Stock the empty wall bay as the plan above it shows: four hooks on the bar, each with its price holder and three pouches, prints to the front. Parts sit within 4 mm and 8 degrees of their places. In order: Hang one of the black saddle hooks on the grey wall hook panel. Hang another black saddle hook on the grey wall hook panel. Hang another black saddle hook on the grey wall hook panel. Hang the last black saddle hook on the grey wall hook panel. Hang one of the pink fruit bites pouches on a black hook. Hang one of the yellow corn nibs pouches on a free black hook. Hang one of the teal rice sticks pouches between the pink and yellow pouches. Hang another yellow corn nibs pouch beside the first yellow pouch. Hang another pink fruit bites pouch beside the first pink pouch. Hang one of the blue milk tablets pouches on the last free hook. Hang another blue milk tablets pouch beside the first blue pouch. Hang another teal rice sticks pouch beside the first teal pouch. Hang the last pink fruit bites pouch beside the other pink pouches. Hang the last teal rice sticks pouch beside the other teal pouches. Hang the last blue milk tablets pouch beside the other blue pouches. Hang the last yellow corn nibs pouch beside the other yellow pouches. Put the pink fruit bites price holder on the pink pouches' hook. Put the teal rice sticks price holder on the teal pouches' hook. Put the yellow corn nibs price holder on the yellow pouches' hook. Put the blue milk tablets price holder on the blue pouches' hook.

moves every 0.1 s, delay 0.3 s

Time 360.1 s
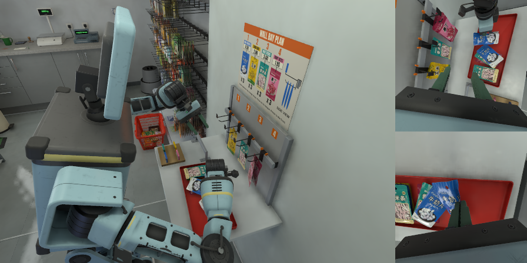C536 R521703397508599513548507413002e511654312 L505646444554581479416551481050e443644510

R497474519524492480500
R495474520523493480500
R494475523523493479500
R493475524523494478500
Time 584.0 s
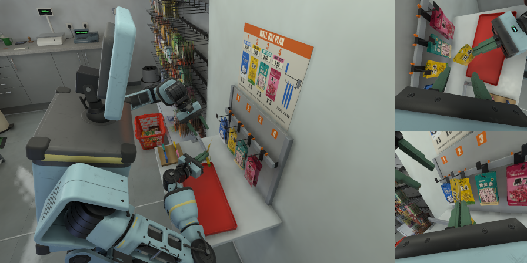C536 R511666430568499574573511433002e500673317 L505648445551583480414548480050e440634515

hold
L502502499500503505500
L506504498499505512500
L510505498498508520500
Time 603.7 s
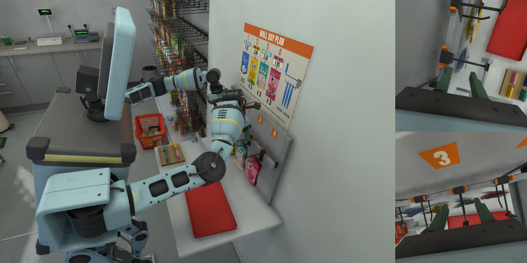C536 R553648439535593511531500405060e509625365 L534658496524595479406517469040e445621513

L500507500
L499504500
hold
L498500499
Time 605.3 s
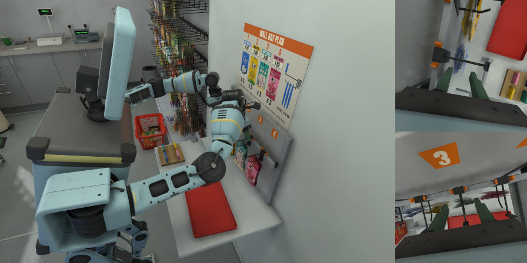C536 R553648439536593511531500405060e509625365 L532661496524595479406517469040e444624514

L500498500
hold
hold
hold
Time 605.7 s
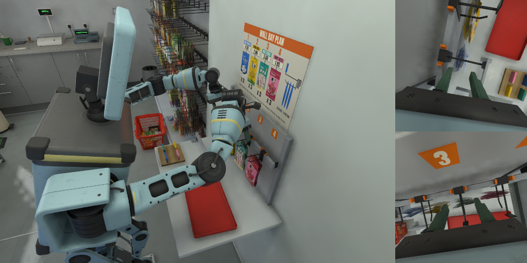C536 R553648439536593512531500405060e509625365 L532657496524595479406517469040e444620514

hold
hold
hold
hold
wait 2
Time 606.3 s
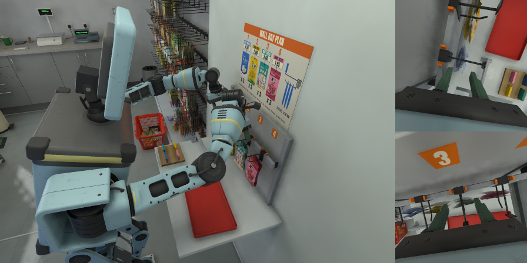C536 R553648439536593512531500405060e509625365 L532657496524595479406517469040e444620514

hold
hold
hold
hold
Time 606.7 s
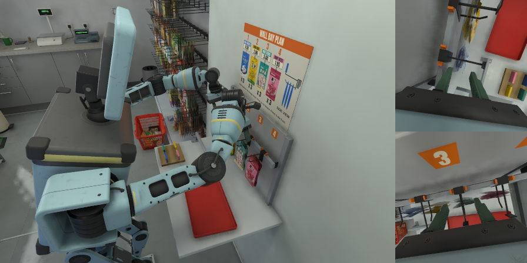C536 R553648439536593512531500405060e509625365 L532657496524595479406517469040e444620514

R495496497 L501495498
R489492493 L501489495
R482489483500500499500 L504484486
R477489473501500498500e513507470 L507485476
R477492464501500498500e517502457 L511491464
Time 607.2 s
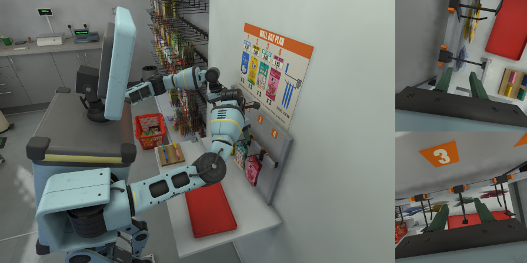C536 R552646438536593512531500405060e509625364 L533655496524595479406517469040e444620514

R479498457501500497500e517496448 L514498457
R481504454501500497500e515492443 L513506461
R482506454501500497500e510485442 L510508471
R485511454500500498500e506483442 L507514481
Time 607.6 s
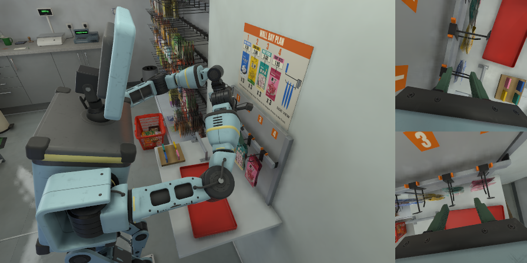C536 R543643425539591513531500405060e514627352 L536650484524595479406517469040e449617510

R488512454501500497500e501488443 L506514488
R490518453501500497500e497502447 L504517493
R492519454501500497500 L503514496
R495523455501500498500 L501515498
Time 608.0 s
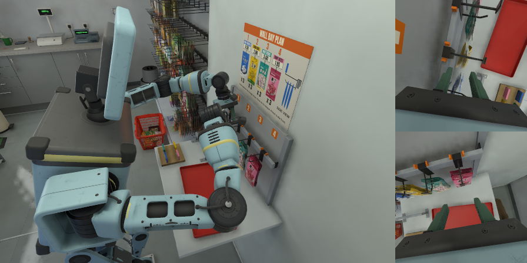C536 R536646406544588514531500405060e519622327 L541655472524595479406517469040e455618505

R498524457500500497500 L500513500
R501526458500500497500 L500510501
R502528459501500497500 L500507501
R503529460501500497500 L500503500
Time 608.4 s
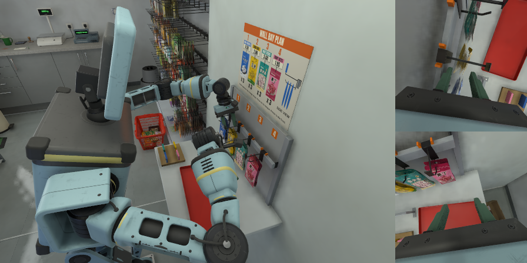C536 R533655386549586516531501405060e516626305 L542661471524595479406517469040e456622504

R504529463501500497500 L499501499
R505523471500500498500 L498500499
R504516480500500498500 L497500500
R502508491500500499500 L496500500
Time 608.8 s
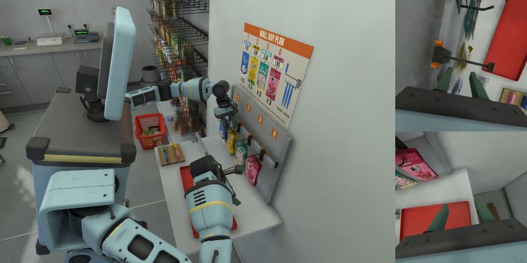C536 R535667369553583518531500405060e508632284 L541664471524595479406517469040e455623504

L496501499
L497501499
hold
L500498500
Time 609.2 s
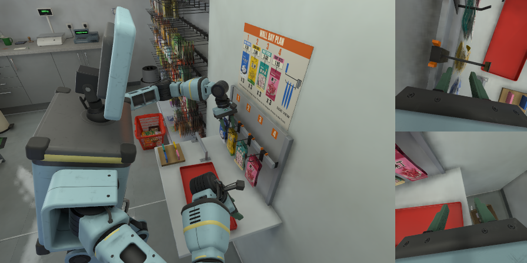C536 R536673361555582518531500405060e501634274 L540664470525595479406517469040e455624505

L501496500
L501490500
L501485500
L501484500
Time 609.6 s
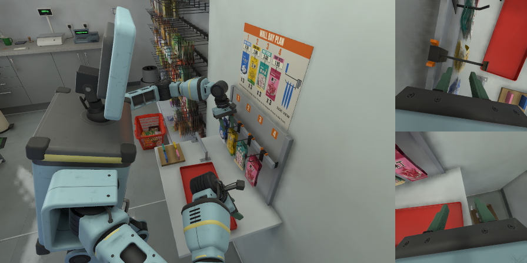C536 R536673362554582518531500405060e501634274 L540663470524595479406517469040e454624506

L500487500
L500493500
hold
hold
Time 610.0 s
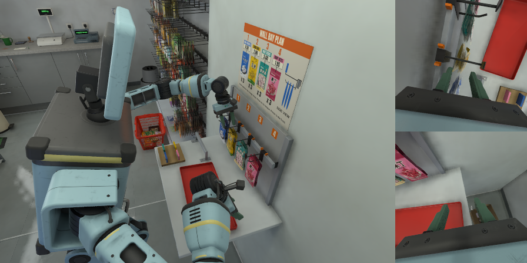C536 R536673362554582518531500405060e501634275 L540658470524595479406517469040e455621505

hold
hold
hold
hold
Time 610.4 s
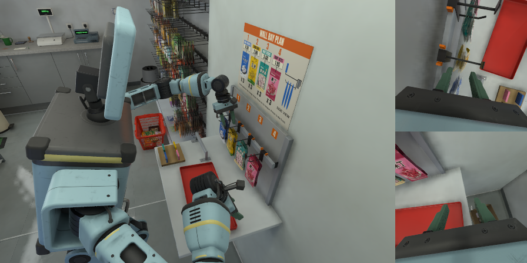C536 R536673362554582518531500405060e501634275 L540656470524595479406517469040e455621505

hold
hold
hold
hold
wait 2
